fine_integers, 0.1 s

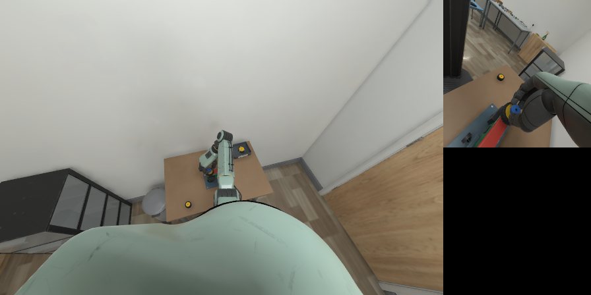R 460 296 172, 1 -2 -100, -80 60 -2, 19, tips 20 37 148, 31 75 150, 8 76 150, -13 49 77. Base. Head 26 54. Camera 96 32 1024, 53 26 -81, 44 -90 0
46038,29551,17220,-14086,28033,-301,1917,1951,3730,14842,3066,7469,14974,787,7645,14984,-1341,4882,7700,0,0,0,4523,9427

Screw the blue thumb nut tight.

46038,29557,17207,-11086,29372,-308,417,2033,4783,14573,2968,7004,14796,787,6945,14784,-1342,4878,7470,1,0,1,4513,9425
